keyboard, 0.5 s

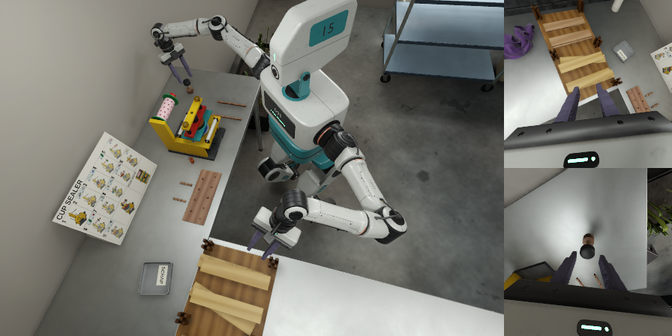R -465 1105 1134, 24 94 -24, 72 0 70, 55. L -65 903 173, -42 87 -26, -83 -25 51, 41. Base. Camera 1209, -8 89 46, 100 9 0

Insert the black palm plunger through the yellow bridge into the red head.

R> a1 f23 s2
